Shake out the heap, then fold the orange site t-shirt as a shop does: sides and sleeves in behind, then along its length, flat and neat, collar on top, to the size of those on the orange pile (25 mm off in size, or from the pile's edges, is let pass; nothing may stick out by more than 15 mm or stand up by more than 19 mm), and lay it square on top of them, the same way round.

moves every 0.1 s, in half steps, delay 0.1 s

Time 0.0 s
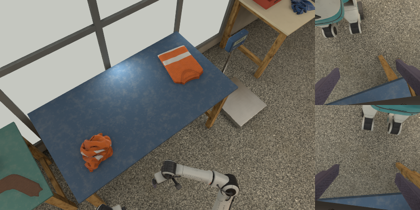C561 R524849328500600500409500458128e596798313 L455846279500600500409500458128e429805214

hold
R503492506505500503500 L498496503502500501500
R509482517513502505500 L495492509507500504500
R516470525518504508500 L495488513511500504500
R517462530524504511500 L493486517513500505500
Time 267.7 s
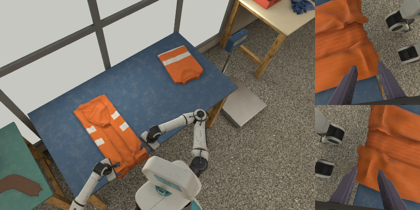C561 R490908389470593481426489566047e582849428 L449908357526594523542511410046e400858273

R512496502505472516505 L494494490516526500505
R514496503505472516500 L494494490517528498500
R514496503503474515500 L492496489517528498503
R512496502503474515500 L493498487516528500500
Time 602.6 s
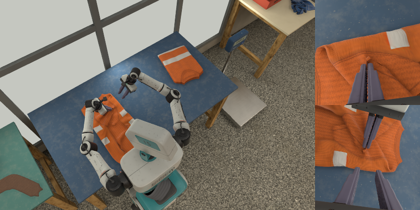C561 R445889491457590490439479577036e539856470 L423918477533588534562507422003e407865379

L502504501
L500502500500500500500
hold
hold
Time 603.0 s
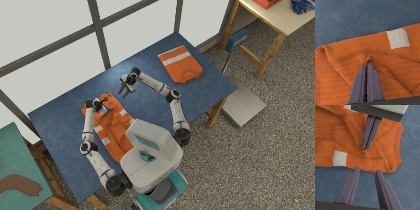C561 R445889491457589490439479577036e539856470 L424918477533588534562507422016e407865379

hold
L499500502500500500510
hold
L499500502500500500508
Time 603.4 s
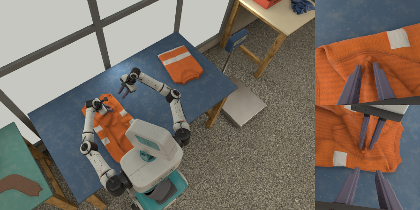C561 R445889491457589490439479577036e539856470 L423918477533588534562507422026e407865380

hold
L499500502
hold
hold
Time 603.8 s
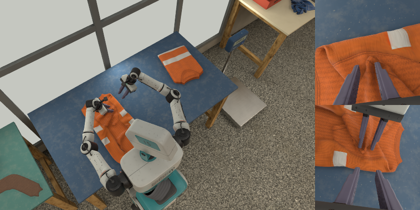C561 R445889491457589490439479577036e539856470 L423918478533588534562507422034e407865380

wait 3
R499500497 L500496500
R497500496 L500490500
R496500495 L498486499
R496498495 L498486499
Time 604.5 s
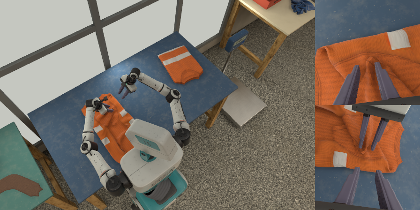C561 R444889490457589490439479577036e538856470 L423916478533588534562507422034e407864380

R494498494 L498484499
R494498494500502500500 L498482499
R495498493 L497480498
R495498493 L497478498
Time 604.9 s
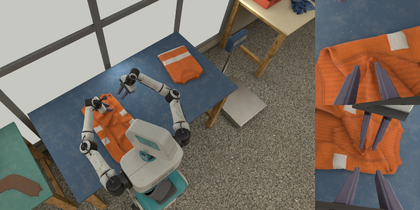C561 R443889489457590490440479577036e538856470 L423913477533588534562507422034e406862380

R492498493 L496476495
R492498493501500498500 L494474494
R493498492 L487470490502500501500
R493498492 L480468487503500504500
